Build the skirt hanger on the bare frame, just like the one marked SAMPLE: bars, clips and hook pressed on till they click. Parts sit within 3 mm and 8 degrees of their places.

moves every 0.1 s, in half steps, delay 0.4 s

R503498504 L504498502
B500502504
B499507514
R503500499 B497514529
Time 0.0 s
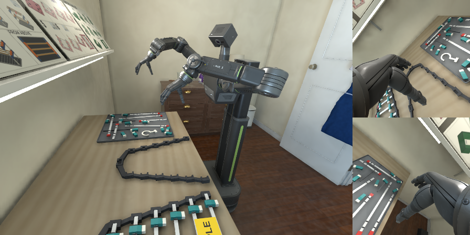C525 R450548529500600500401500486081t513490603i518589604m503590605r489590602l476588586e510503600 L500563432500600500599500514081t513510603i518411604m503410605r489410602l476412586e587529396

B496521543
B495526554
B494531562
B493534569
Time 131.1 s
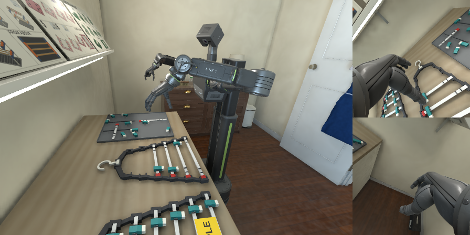C525 R445574609500600500400500507036t513506605i512572606m505536562r492534556l482533550e526549654 L485563412500600500598500520081t513510603i519411604m504410605r490429603l477422590e581531403

Lr500499496l500499497
Le493532492
Le489554487
Le482562486
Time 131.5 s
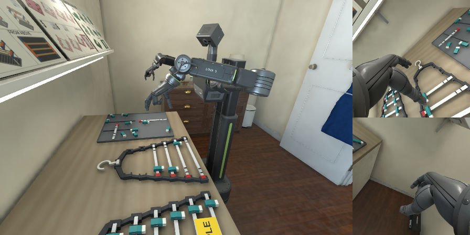C525 R445574609500600500400500507036t513506605i512572606m505536562r492534556l482533550e526549654 L485563412500600500598500520081t513511603i520411604m505410605r492467559l482468553e581531403

Le482546491
Le486532493
hold
Le493516496
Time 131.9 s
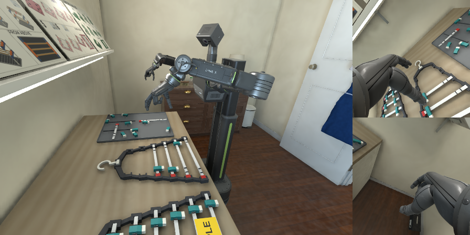C525 R445574609500600500400500507036t513506605i512572606m505536562r492534556l482533550e526549654 L486563412500600500598500520081t513511603i520411604m505410605r492467556l482467550e580535402

hold
Lt500498500i500504501m500502500
L503498506500502500500t500493501i500510501m500507500e496506498
L504498514500506500500t500488501i500514501m500512500e496504498
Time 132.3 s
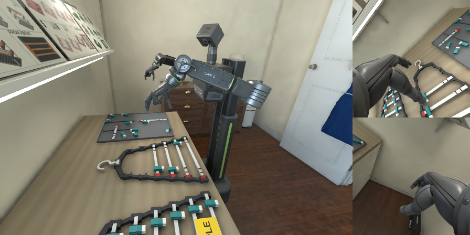C525 R445574609500600500400500507036t513506605i512572606m505536562r492534556l482533550e526549654 L485563412500600500598500520081t513511603i520411604m505410605r492467555l482467550e578542401

L511498535500514500500t500485501i500512500m500512500e499504497
L516500560500526500500t500487500i500511500m500512500e501502498
L518504593500540500500t500488500i500511500m500512500
L518510620500552500500t500487500i500512500m500512500
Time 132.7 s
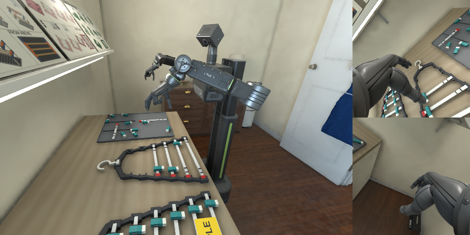C525 R445574609500600500400500507036t513506605i512572606m505536562r492534556l482533550e526549654 L485563412500600500598500519081t513508604i520415605m505413605r492467555l482467550e578543401

L515530639500560500500t500487500i500512500m500512500
L508550647502564501500t500489500i500505500m500512500e455520495
Re500498500 L498572648503566499500t500497500i500506500m500505500e435528495
L489586648503566499500t500497500m500505500e414538495
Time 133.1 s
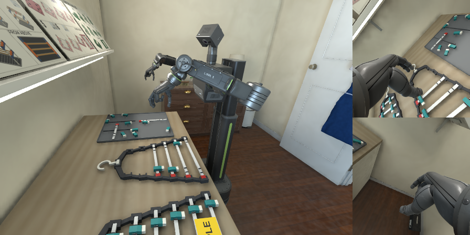C525 R445574609500600500400500507036t513506605i512572606m505536562r492534556l482533550e526549654 L487563422500600500600500506050t513492604i520431606m505428605r492467555l482467550e578544401

L481592648502566501500t501493498i500506499m500504499e388556506
L473596646502566501500t500499500i500501500m500501500e373572517
L463598643502566501500t500499500m500501500e361586535
L454598643502566501500e357588553
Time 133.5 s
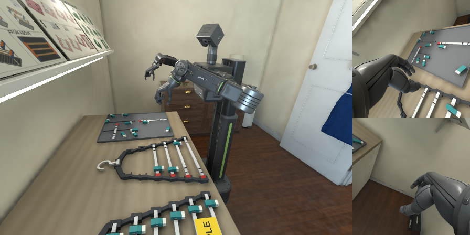C525 R445574609500600500400500507036t513506605i512572606m505536562r492534556l482533550e526549654 L489571447500600499595500469026t513480605i520441606m505442605r492467555l482467550e571547400

L443596642502566501500e359588570
L436598638502566501500e363578588
L431598626502562501500e378570598
L433596614502556501500
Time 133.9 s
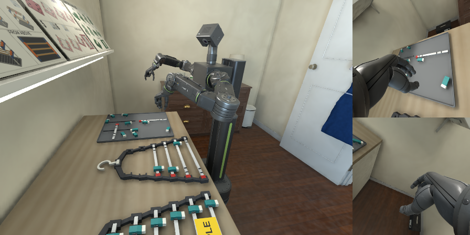C525 R445574609500600500400500507036t513506605i512572606m505536562r492534556l482533550e526549654 L484588472500600499575499434020t513477604i520445605m505444605r492467555l482467550e549559402

L443588590502544501500
L459576564501532503500
L477552535501518503500
L490530515
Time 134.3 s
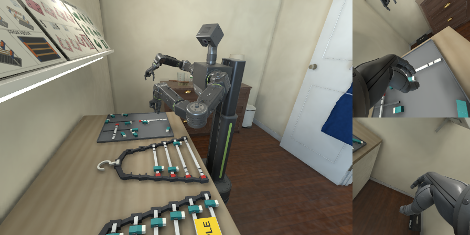C525 R445575609500600500400500507036t513506605i512572606m505536562r492534556l482533550e526549654 L472605496501600500543499410021t513477604i520444606m505444605r492467555l482467550e525573416

L498514504
hold
hold
hold
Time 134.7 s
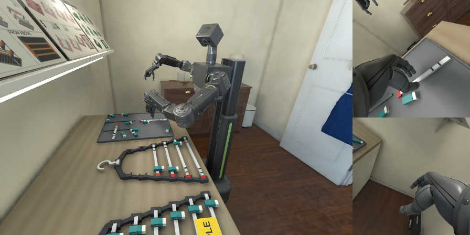C525 R445575609500600500400500507036t513506605i512572606m505536562r492534556l482533550e526549654 L464619509501600500522499402021t513477604i520444606m505444605r492467555l482467550e514580429

L502504501
L503508504
L503520504
L503528504
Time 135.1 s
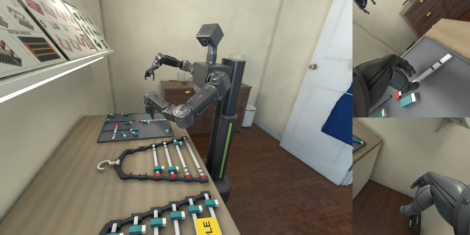C525 R445575609500600500400500507036t513506605i512572606m505536562r492534556l482533550e526549654 L463620510500600500521500402021t513477604i520444606m505444605r492467555l482467550e514581430

L502526501
L503516499t500498500i500504500m500503500
L503508499t500496500i500506500m500505500
Lt500496500i500506500m500505500
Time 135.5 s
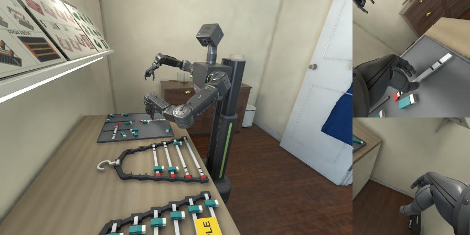C525 R445575609500600500400500507036t513506605i512572606m505536562r492534556l482533550e526549654 L463623510500600500521500402021t513477604i520444606m505444605r492467555l482467550e514582431

Lt500496500i500506500m500505500
Lt500496500i500507499m500505500
Lt500496500i500507499m500505500
Lt500499499i500503499m500501499
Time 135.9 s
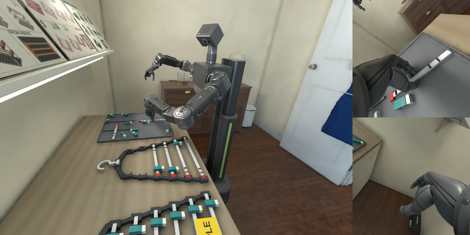C525 R445575609500600500400500507036t513506605i512572606m505536562r492534556l482533550e526549654 L463626511500600500521500402015t513475604i520448606m505448605r492467555l482467550e515583432

Lt500497499m500501499r500500499
Lr500499498l500500499
L501494498
L502484496l500500498
L502460488500498500500
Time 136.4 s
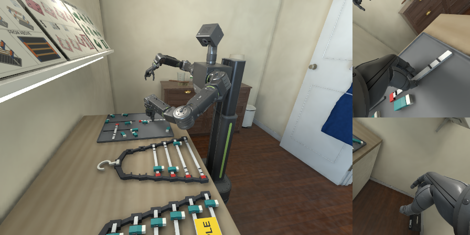C525 R445575609500600500400500507036t513506605i512572606m505536562r492534556l482533550e526549654 L463626511500600500521500402010t513474605i520452606m505451606r492467555l482467550e515583432

L504440475500492500500
L504438446500478500500
L504450416500466500500
L505470383500452500500
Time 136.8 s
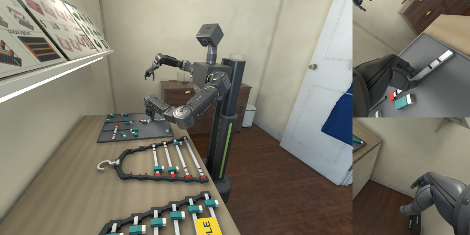C525 R445575609500600500400500507036t513506605i512572606m505536562r492534556l482533550e526549654 L463624510500600500521500402010t513474605i520452606m506451605r492466554l482467548e514583431

L507486359500442500500
L509496346500436500500
L509498342500436500500e605462429
L507498341500436500500e600454440
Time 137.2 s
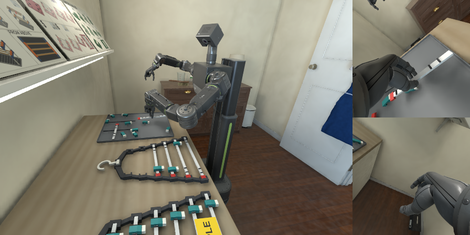C525 R445575609500600500400500507036t513506605i512572606m505536562r492534556l482533550e526549654 L464615500500600500535500406010t513474605i520452606m506451605r492466554l482467548e518579425

L507498341500434500500
L507500341500434500500
L507500341498434499500
L507500341498436499500
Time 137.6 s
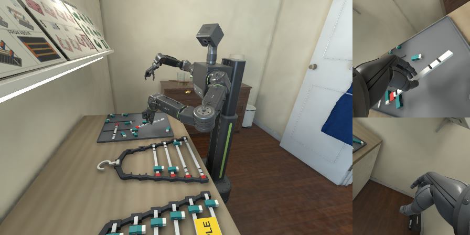C525 R445574609500600500400500507036t513506605i512572606m505536562r492534556l482533550e526549654 L465614473500600500568500427010t513474605i520452606m506451605r492466554l482467548e535574411

L507498341498436499500
L507498341500434500500
L507500345500436500500
L507502359498440499500
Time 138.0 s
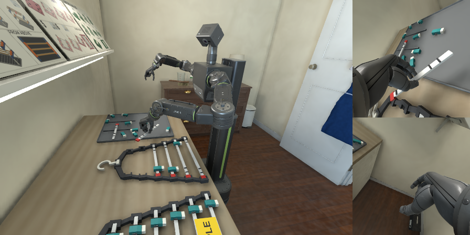C525 R445574609500600500400500507036t513506605i512572606m505536562r492534556l482533550e526549654 L465614445500600501592500460010t513474605i520452606m506451605r492466554l482467548e552566403

L505506378498448499500
L505518410497462501500
L504530441497476501500
L502530471498488499500
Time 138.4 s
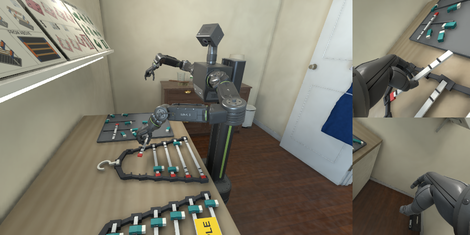C525 R445574609500600500400500507036t513506605i512572606m505536562r492534556l482533550e526549654 L466614417500600501600500498010t513474605i520452606m506451605r492466554l482467548e562560401

L501520489500494500500
L501510498
hold
hold
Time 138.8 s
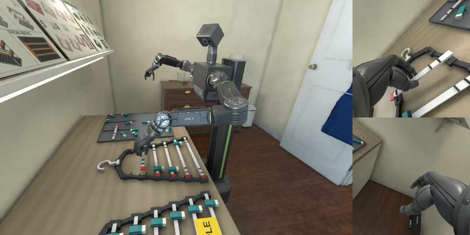C525 R445574609500600500400500507036t513506605i512572606m505536562r492534556l482533550e526549654 L467617401500600501598500520010t513474605i520452606m506451605r492466554l482467548e564559400

hold
hold
hold
hold
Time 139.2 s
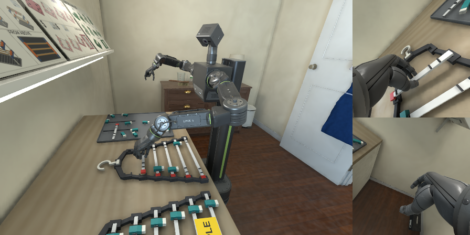C525 R445574609500600500400500507036t513506605i512572606m505536562r492534556l482533550e526549654 L467619400500600501598500522010t513474605i520452606m506451605r492466554l482467548e563560401

L501498503
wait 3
L497498501498498499500
L496500500496498498500
L495502502496496495500
L496502500497496496500
L497502501
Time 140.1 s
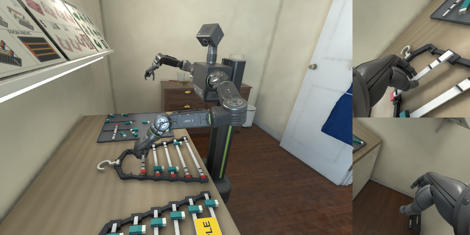C525 R445574609500600500400500507036t513506605i512572606m505536562r492534556l482533550e526549654 L467619400500600501598500522010t513474605i520452606m506451605r492466554l482467548e563560401

L499502502503498499500
L501502503506500501500
L501502503506500501500
L502504501505500503500
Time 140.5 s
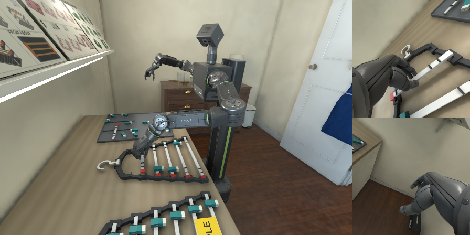C525 R445574609500600500400500507036t513506605i512572606m505536562r492534556l482533550e526549654 L466620400502600499597498524010t513474605i520452606m506451605r492466554l482467548e561561401

L503504499
L503506499502500501500
L503506499
L501506498
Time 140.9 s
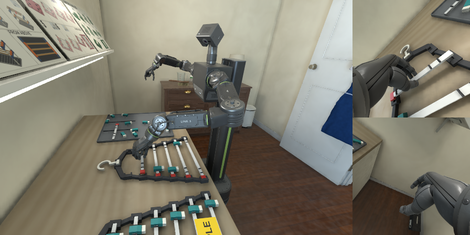C525 R445574609500600500400500507036t513506605i512572606m505536562r492534556l482533550e526549654 L465621401502600502597497524010t513474605i520452606m506451605r492466554l482467548e561562401

L502504496498500499500
L504504497496500500500
L503504499494500499500
L502504501494500499500
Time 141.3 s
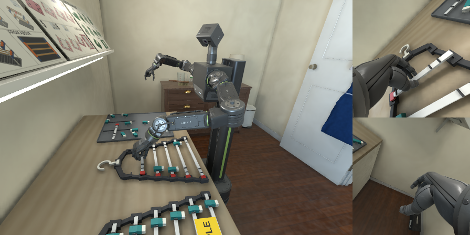C525 R445574609500600500400500507036t513506605i512572606m505536562r492534556l482533550e526549654 L466622401502600503597498524010t513474605i520452606m506451605r492466554l482467548e561562401

L501504503494500499500t501498499
Lt500499500i500501500m500501500
Lt500501500i500499500m500499500
L502500501t500501500i500498500m500498500
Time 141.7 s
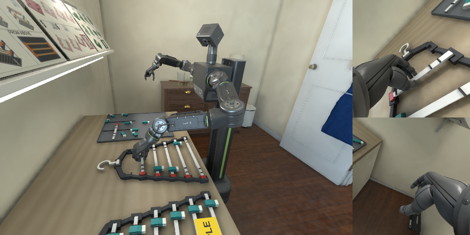C525 R445574609500600500400500507036t513506605i512572606m505536562r492534556l482533550e526549654 L466623400502600501597498525010t513474605i520452606m506451605r492466554l482467548e561562401

Lt500502500i500497500m500497500
Lt500502500i500497500m500497500
Lt500503500i500494500m500495500r500500501l500500501
Lt500501500
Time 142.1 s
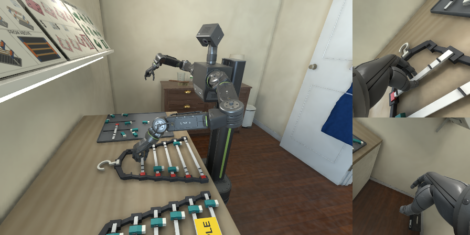C525 R445574609500600500400500507036t513506605i512572606m505536562r492534556l482533550e526549654 L466624400502600498597498525011t513475605i520452606m506451606r492466554l482467548e560563401

hold
Lr500500501l501500501
hold
hold
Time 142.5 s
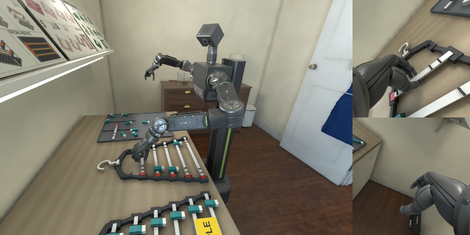C525 R445574609500600500400500507036t513506605i512572606m505536562r492534556l482533550e526549654 L466624400502600498597498525017t513477605i520448606m506447605r492466554l482467548e560563401

L502494501i500501500l500500501
L502490501
L502488501
L500488500501500503500
L490492502503500504500
L483494502
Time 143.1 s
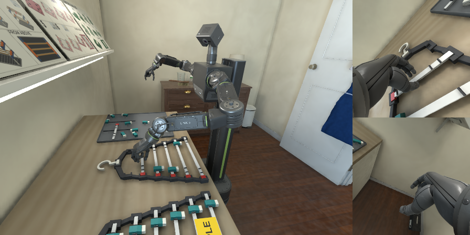C525 R445574609500600500400500507036t513506605i512572606m505536562r492534556l482533550e526549654 L466623400502600498597498525020t513477605i520444606m506445605r492466555l482467549e560563401

L480498503
L483500502501500503500
L490508502
L497516501
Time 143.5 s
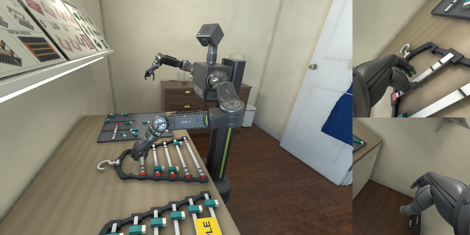C525 R445574609500600500400500507036t513506605i512572606m505536562r492534556l482533550e526549654 L465622400501600499597499525020t513477605i520445606m506445605r492466555l482467550e561562401

L502522501
L503528499t500499500
L501528498e495504502
L501528498
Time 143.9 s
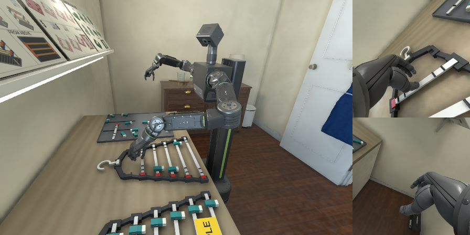C525 R445574609500600500400500507036t513506605i512572606m505536562r492534556l482533550e526549654 L462622401500600500597500525020t513477605i520445606m506445605r492466555l482467550e558564402

hold
Lt502499501
L500530496t503500501
L500528496
